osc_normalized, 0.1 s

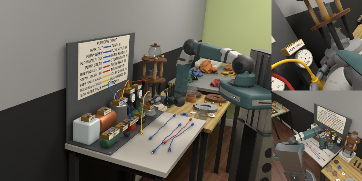R 422 -494 101, 89 -30 -34, -32 -95 0, 1, tips 20 35 105, 19 57 108, 7 45 62. Base. Camera 1060 1523 777, -25 -93 -27, -97 24 6

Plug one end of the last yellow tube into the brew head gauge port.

[0.001, 0.002, -0.011, 0.002, 0.004, -0.002, 0.99, -0.001, 0.003, -0.008, -0.001, 0.001, 0.007, 0.000, 0.000, 0.000, 0.000, 0.000, 0.000]
